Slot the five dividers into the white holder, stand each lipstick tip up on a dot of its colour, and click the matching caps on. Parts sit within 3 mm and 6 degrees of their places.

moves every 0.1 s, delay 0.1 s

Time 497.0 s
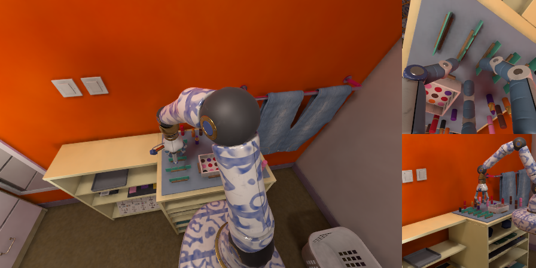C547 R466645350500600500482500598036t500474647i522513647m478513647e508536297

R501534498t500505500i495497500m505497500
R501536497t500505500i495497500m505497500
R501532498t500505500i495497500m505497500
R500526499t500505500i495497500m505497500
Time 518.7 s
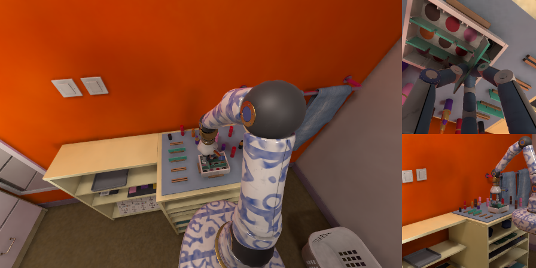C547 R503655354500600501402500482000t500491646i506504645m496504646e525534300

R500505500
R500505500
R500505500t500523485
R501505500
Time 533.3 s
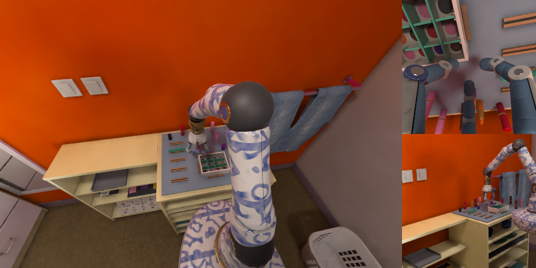C547 R490652366500600499415500552036t500474647i523513647m478513647e517538307

R478498510500519500500
R478499510500519500500
R478499510501519500500
R478499510501519501500
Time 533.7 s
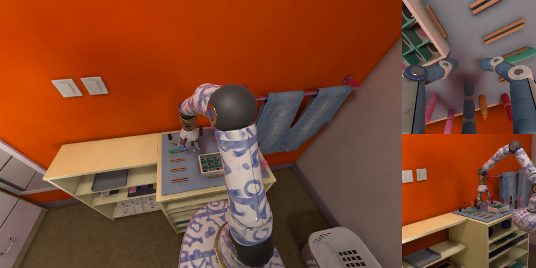C547 R481651370500600499433501574036t500474647i523513647m478513647e512541310

R479499509500519501500
R478500510500519500500
R477501510500519500500
R478500510501519500500
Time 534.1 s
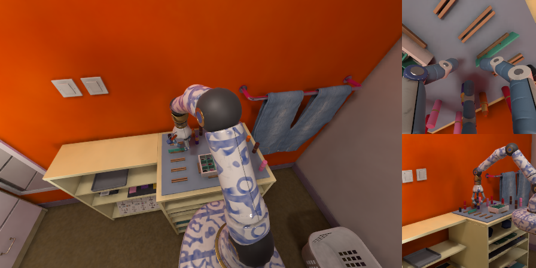C547 R472651374500600499455501589036t500474647i523513647m478513647e506545313

R479500509501519500500
R480501509501517500500
R483502507500513501500
R488503505500508501500
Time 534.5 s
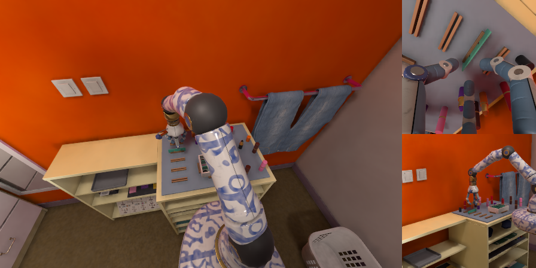C547 R463652378500600499480501598036t500474647i523513647m478513647e499549315

R494502503500504500500
hold
hold
hold
hold
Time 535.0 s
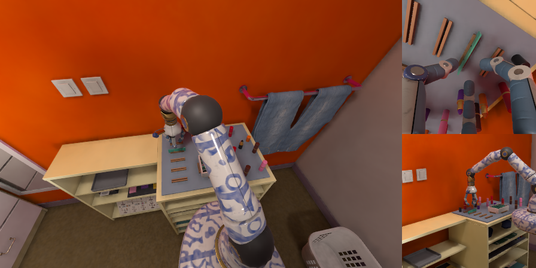C547 R461652379500600499485501599036t500474647i523513647m478513647e497551317

R500508500500499500500t500503500i497498500m503498500
R501516500500498500500t500505500i495497500m505497500
R501523500500498501500t500505500m505497500
R501524500501498501500t500505500i495497500m505497500
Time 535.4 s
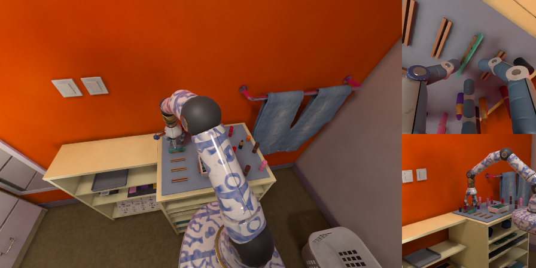C547 R461658379500600499483501599027t500479647i519511647m482511647e496553318

R500521500t500505500i495497500m505497500
R500517499t500505500i495497500m505497500
R500511500500500500500t500505500i495497500m505497500
R500506500t500505500i495497500m505497500
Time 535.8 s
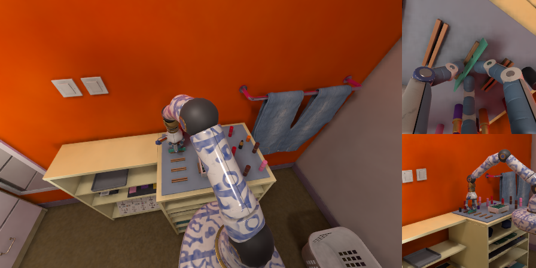C547 R461665378500600499482501598014t500485647i513508647m487508647e495556321

Rt500505500i495497500m505496500
R500500500t500505500i495497499m506496499
Rt500505500i495497499m506496499
Rt500501499i498499499m503498498
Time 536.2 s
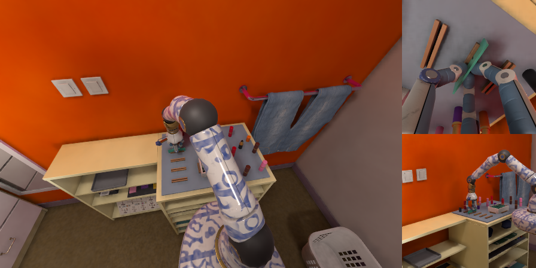C547 R461666379500600499482501598005t500489648i509506647m491505648e495556321

Rt500510494i487492492m514491491
R501499500t500520487i476485481m525485480
R504491498t500526482i470482473m531482472
R508483497500499500500t500525483i472483475m529482474
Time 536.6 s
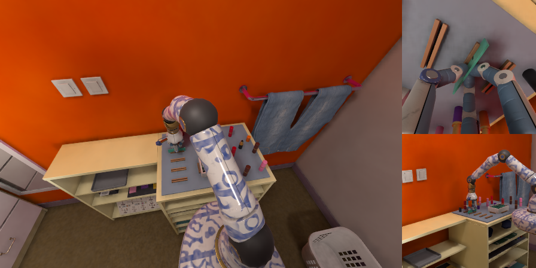C547 R461666378500600499482501598000t500491646i506504645m494504646e495556321

R514481494500494500500
R519483492500489500500
R522486492500484500500
R523488491499482499500
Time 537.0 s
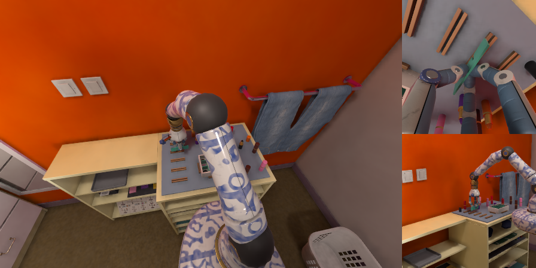C547 R467658376499600500472500596000t500491645i506504645m495504646e500550317

R523490491499481499500
R523491491500480500500
R524493491500480500500
R524493490499480500500i474482476m527481475
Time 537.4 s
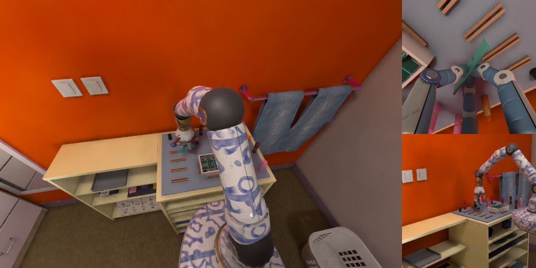C547 R478654372499600500443500582000t500491645i506504645m495504646e509543313

R524494490499481499500
R524495491500481499500
R524496491500481500500
R525496491500480500500
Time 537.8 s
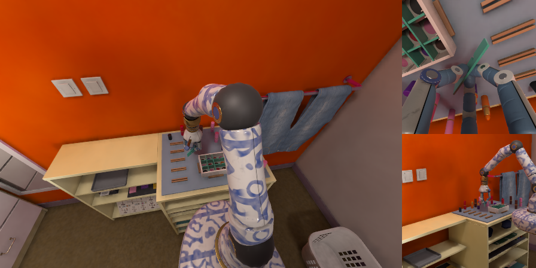C547 R487652369500600500424500565000t500491645i506504645m495504646e514540310

R525496490499480500500
R524497490499481499500
R524497491500481499500
R525498490500480500500
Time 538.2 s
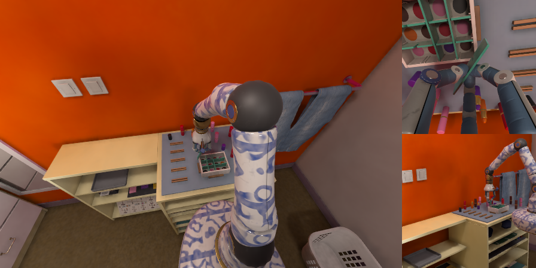C547 R498651365500600499409500541000t500491645i506504645m495504646e520537306

R525498490500480500500
R525499490499481500500m526480475
R525500490499481499500
R525501491500480499500
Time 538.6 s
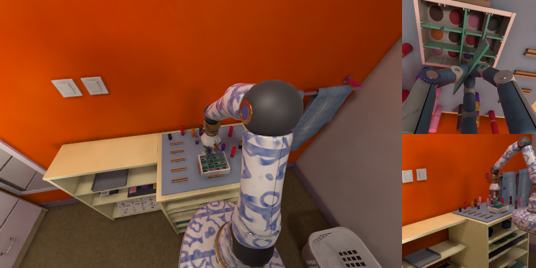C547 R509650360499600499401499510000t500491646i506504645m495504646e527534300

R523502491500481500500
R521503491500483500500
R518505493500487500500
R513507495500491499500i475481477m526480475
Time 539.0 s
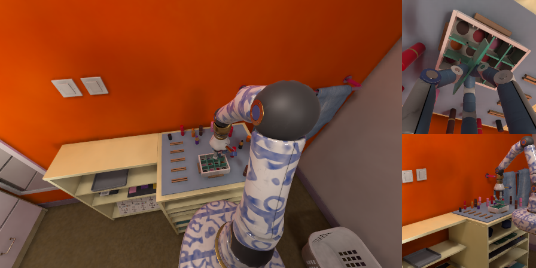C547 R517651357499600500401499488000t500491646i506504645m495504646e529533298

hold
R502502499
R501500500500500500500
hold
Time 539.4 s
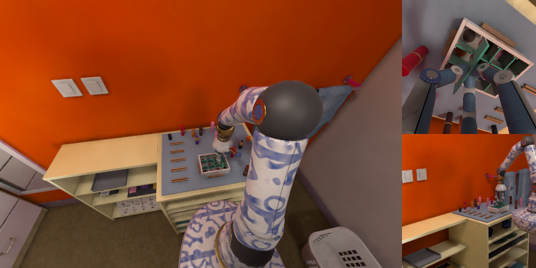C547 R520653356500600500402500482000t500491646i506504645m495504646e530533298

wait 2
R499501500
R499502500
R500503501501499500500
R500503501
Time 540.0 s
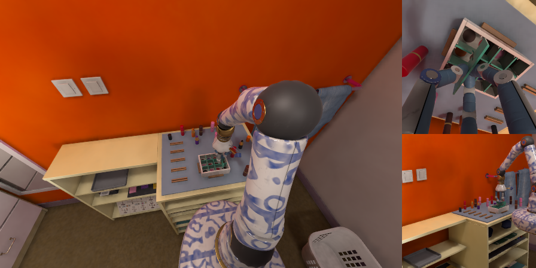C547 R520653356500600499402499482000t500491646i506504645m495504646e530533298

R500503500
R500504500
R500505500t500525483i476481477m525479475
R500505500
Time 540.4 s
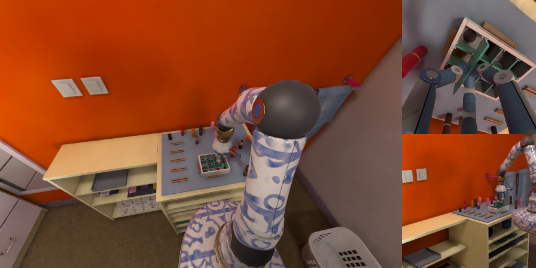C547 R520655356500600500402500481000t500491646i506504645m495504646e531534299

R500505500
R500504500
R501505500
R501505500
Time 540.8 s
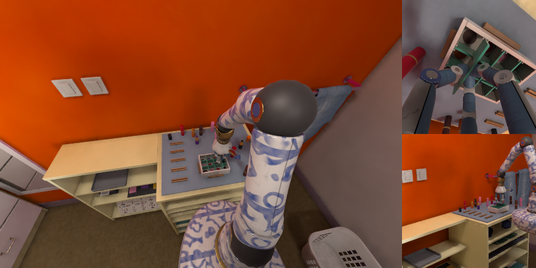C547 R520657356499600500402500481000t500491646i506504645m494504646e531534301

hold
hold
hold
Rt500513493i487489491m514489490
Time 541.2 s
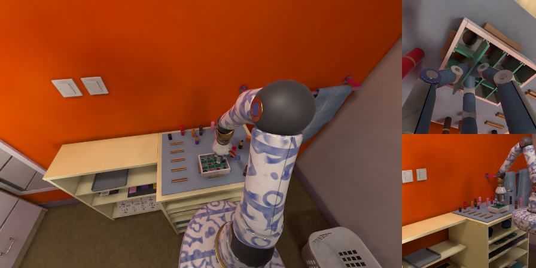C547 R520658356499600500402499481000t500491646i506504645m494504646e531535302

Rt500501500i499500500m501500500
Rt500499500i501500500m499500500
R500500500t500499499i501500499m499500499
R500499500t500499499i501500499m499500499
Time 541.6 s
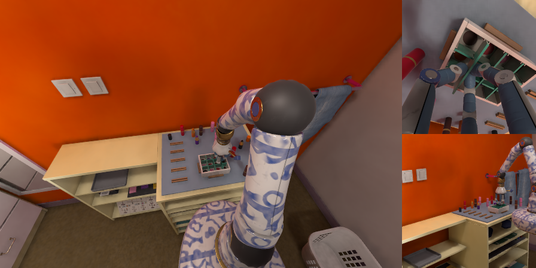C547 R520658356499600500402500481004t500488646i507505646m493505646e531535302

R500496500t500498499i502501499m498501499
R501488500t500491500i509505500m490505500
R503482500t500491500i511505500m488506500
R506487500499500500500t500495501i508503501m492504501
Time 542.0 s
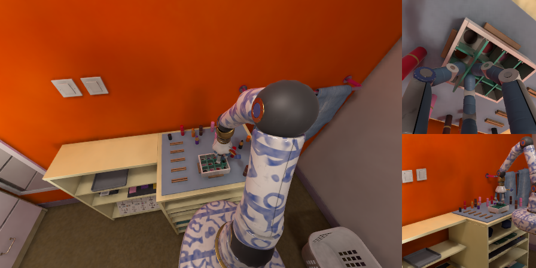C547 R520655356499600501402500481015t500483646i512508645m488508646e531534300

R509497501m497501501
R507506501
R503511501i500500501
R501514500
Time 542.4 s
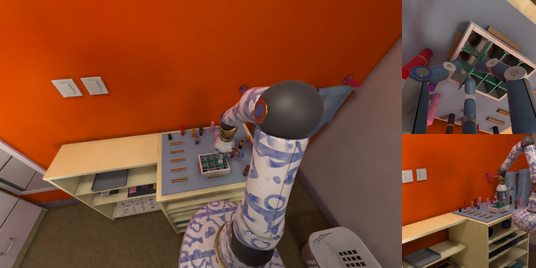C547 R523654357499600500402499481025t500480647i517510646m482513647e532534299

R501515500m501496499
R501509500m501495499
R501504500i501500501m501494499
Rm500493499
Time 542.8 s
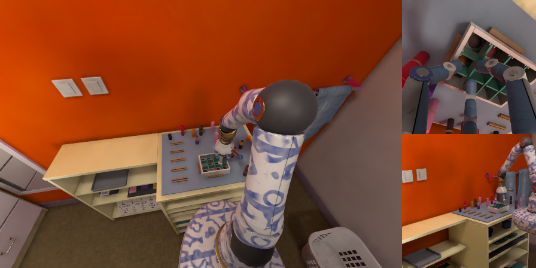C546 R523658357499600500402499481025t500480647i516510646m483514647e532535302

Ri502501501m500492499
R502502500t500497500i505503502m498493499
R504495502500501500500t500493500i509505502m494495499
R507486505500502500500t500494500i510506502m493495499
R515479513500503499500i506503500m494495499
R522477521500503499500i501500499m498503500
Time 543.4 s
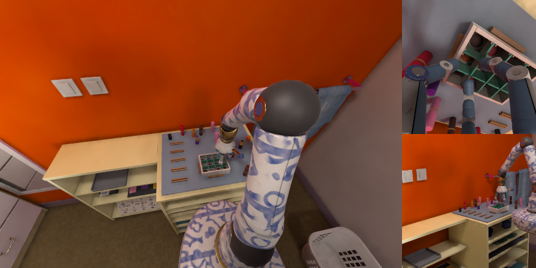C547 R524654358499600500402499483037t500474647i524514648m477509646e533534300

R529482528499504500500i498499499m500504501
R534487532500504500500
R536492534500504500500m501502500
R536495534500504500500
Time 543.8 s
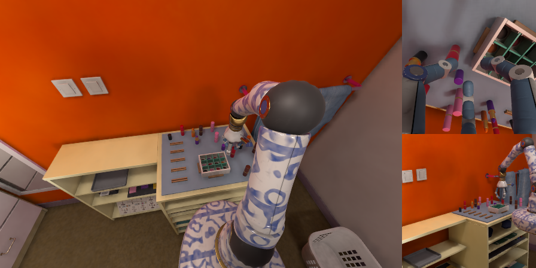C547 R535648369499600499401499487038t500473647i524514647m476512647e536536304

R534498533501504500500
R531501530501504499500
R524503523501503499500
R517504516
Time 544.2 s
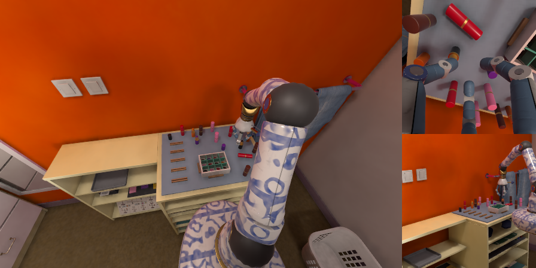C547 R549647383499600499400499493037t500473647i523513647m477513646e542542313

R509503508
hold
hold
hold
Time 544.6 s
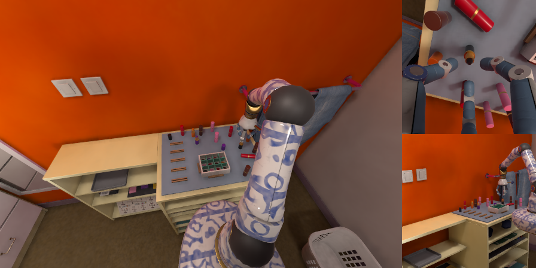C547 R553648387499600499400499494037t500473647i523513647m477513646e544545317

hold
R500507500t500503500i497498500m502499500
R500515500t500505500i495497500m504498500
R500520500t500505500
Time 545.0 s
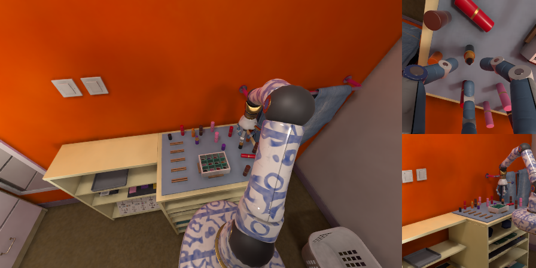C547 R553649387499600500400499494036t500474647i523513647m477513646e544545317

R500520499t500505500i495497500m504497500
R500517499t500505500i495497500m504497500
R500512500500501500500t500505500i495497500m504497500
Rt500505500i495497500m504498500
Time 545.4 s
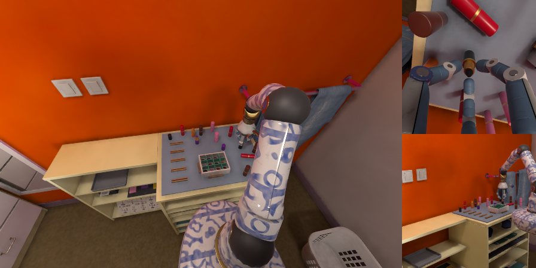C547 R553658387499600500400499494022t500482647i516509647m483510647e545548320

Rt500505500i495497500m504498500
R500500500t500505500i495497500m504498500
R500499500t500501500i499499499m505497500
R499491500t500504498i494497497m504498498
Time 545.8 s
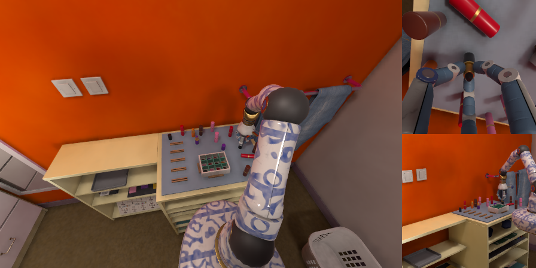C547 R553658387499600499400499495014t500486647i512507648m486508647e545549321

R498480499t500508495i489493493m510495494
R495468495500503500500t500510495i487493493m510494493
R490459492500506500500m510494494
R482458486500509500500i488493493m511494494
